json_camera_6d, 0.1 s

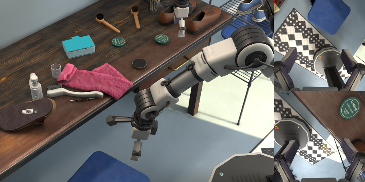R 187 -273 1894, -2 73 68, -11 -68 73, 96. L -6 170 1356, -18 61 77, 5 -78 63, 96. Camera 1249, 3 -72 -69
{"right": {"position": [0.187, -0.273, 1.894], "rotation": [-0.994, 0.063, -0.094, -0.112, -0.678, 0.727], "gripper": 0.096}, "left": {"position": [-0.006, 0.170, 1.356], "rotation": [-0.983, -0.147, -0.106, 0.049, -0.777, 0.628], "gripper": 0.096}}

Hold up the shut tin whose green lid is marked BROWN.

{"right": {"position": [0.160, -0.275, 1.950], "rotation": [-0.993, 0.059, -0.098, -0.112, -0.687, 0.718], "gripper": 0.096}, "left": {"position": [-0.002, 0.159, 1.383], "rotation": [-0.955, -0.271, -0.120, 0.161, -0.815, 0.557], "gripper": 0.096}}
